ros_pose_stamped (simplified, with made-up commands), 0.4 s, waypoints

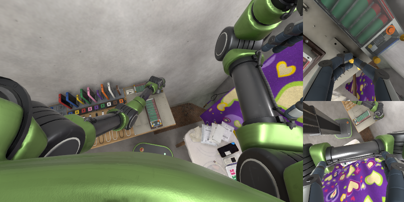R 271 -207 1622, 0 0 -100, 100 0 0, 126, tips 0 -75 146, 12 74 147, -12 74 147. L 609 32 877, 0 0 -100, 91 -41 0, 0, tips 0 9 145, 12 -10 146, -12 -8 146. Base. Head 10 66. Camera 93 9 1814, 40 7 -91, 17 -99 0
right_pose: {position: {x: 0.2711, y: -0.2070, z: 1.6221}, orientation: {x: -0.707, y: -0.707, z: 0.001, w: 0.001}}
right_gripper: {position: 0.1261}
right_thumb: {thumb_x: 0.0000, thumb_y: -0.0748, thumb_z: 0.1456}
right_index: {index_x: 0.0115, index_y: 0.0736, index_z: 0.1467}
right_middle: {middle_x: -0.0115, middle_y: 0.0736, middle_z: 0.1467}
left_pose: {position: {x: 0.6089, y: 0.0321, z: 0.8773}, orientation: {x: -0.840, y: -0.543, z: 0.000, w: 0.000}}
left_gripper: {position: 0.0003}
left_thumb: {thumb_x: 0.0000, thumb_y: 0.0085, thumb_z: 0.1446}
left_index: {index_x: 0.0115, index_y: -0.0101, index_z: 0.1462}
left_middle: {middle_x: -0.0115, middle_y: -0.0076, middle_z: 0.1460}
base: {forward: 0.0000, left: 0.0000, turn_left: 0.000}
head: {pan: 0.170, tilt: 1.149}

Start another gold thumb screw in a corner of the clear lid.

right_pose: {position: {x: 0.2716, y: -0.2071, z: 1.6220}, orientation: {x: -0.707, y: -0.707, z: 0.001, w: 0.001}}
left_pose: {position: {x: 0.6066, y: 0.0342, z: 0.8873}, orientation: {x: -0.840, y: -0.543, z: 0.000, w: 0.000}}
left_gripper: {position: 0.0000}
left_thumb: {thumb_x: 0.0000, thumb_y: 0.0010, thumb_z: 0.1415}
left_index: {index_x: 0.0115, index_y: -0.0042, index_z: 0.1440}
left_middle: {middle_x: -0.0115, middle_y: -0.0021, middle_z: 0.1439}
base: {forward: 0.0001, left: 0.0000, turn_left: 0.000}
head: {pan: 0.168, tilt: 1.147}
